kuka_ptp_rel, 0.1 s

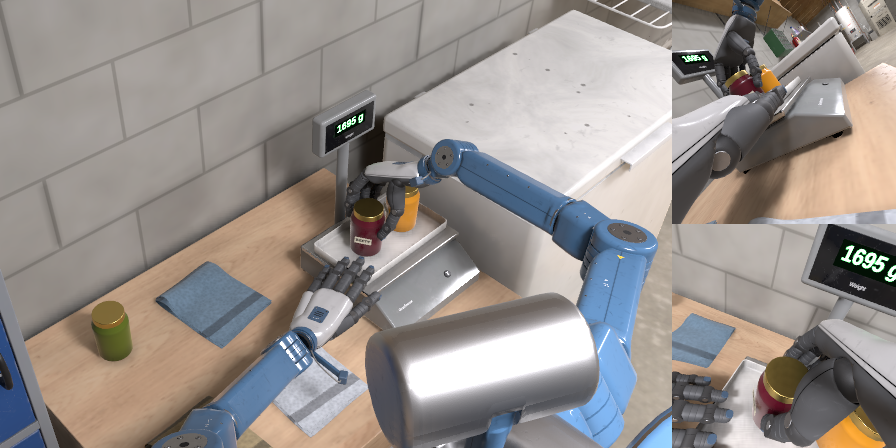R joints 46 70 -49 69 105 -44 -12, 794 -660 193, 9 33 -94, 100 0 9, 72, tips 22 18 177, 30 113 178, 5 111 178, -17 105 173, -39 108 155. L joints 61 -15 -103 47 33 3 38, 694 -490 36, 18 -51 -84, -29 79 -54, 42, tips 79 -147 106, 38 -204 137, 6 -218 145, -25 -205 139, -56 -171 125. Torso joints 297. Camera -162 452 1490, 51 -54 -67, -70 -71 3

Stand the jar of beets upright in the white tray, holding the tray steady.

R: PTP_REL {A1 0.01, A2 -0.03, A3 0.00, A4 -0.06, A5 0.02, A6 -0.02, A7 -0.04}
R: GRIP(73.4)
R: SET_index({index_x 0.0, index_y 1.1, index_z 0.0})
R: SET_middle({middle_x 0.1, middle_y 1.1, middle_z 0.0})
R: SET_little({little_x -0.1, little_y 1.2, little_z 0.0})
L: PTP_REL {A1 0.02, A2 -0.04, A3 -0.07, A4 -0.07, A5 0.03, A6 0.03, A7 0.05}
L: GRIP(42.1)
